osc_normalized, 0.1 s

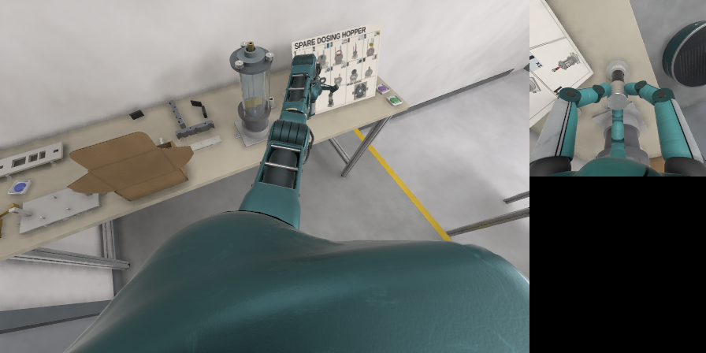R 609 -373 865, 0 0 -100, -58 81 0, 24, tips 0 -20 152, 17 10 152, -19 11 152. Base. Head -20 62. Camera 91 -22 1461, 44 -16 -88, -34 -94 0

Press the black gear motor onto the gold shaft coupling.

[-0.005, 0.001, 0.075, 0.000, 0.000, 0.000, 0.87, 0.000, 0.000, 0.000, 0.000, 0.000, 0.000, 0.000, 0.000, 0.000, 0.000, 0.000, 0.000, 0.000, 0.000]
